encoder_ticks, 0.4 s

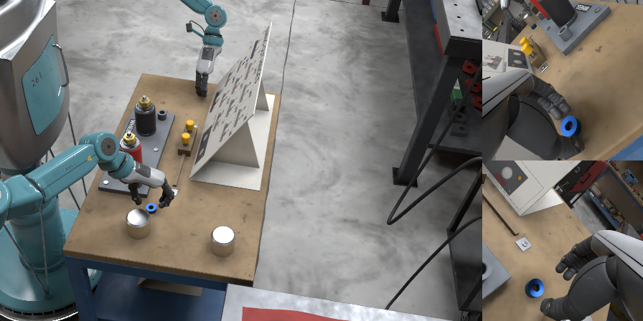R joints 70 59 -85 124 37 -63 63, 460 -210 53, 0 0 -100, 98 21 0, 41, tips 15 19 124, 21 75 126, 4 74 125. L joints 87 53 -107 70 134 -60 -92, 494 313 15, 0 0 -100, 0 100 0, 38, tips 15 -20 125, 22 -73 126, 5 -73 125. Torso joints 327. Base. Camera 729 -1095 1123, -4 71 -71, 99 14 8
2847,2722,1086,3458,2467,1329,2762,41,15,19,124,21,75,126,4,74,125,3037,2654,835,2850,3573,1365,999,38,15,-20,125,22,-73,126,5,-73,125,327,0,0,2048

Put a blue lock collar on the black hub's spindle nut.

2843,2721,1085,3457,2459,1331,2764,40,15,19,125,21,74,126,4,74,125,3035,2653,836,2848,3573,1365,998,32,15,-26,125,21,-67,126,5,-68,125,327,0,0,2048
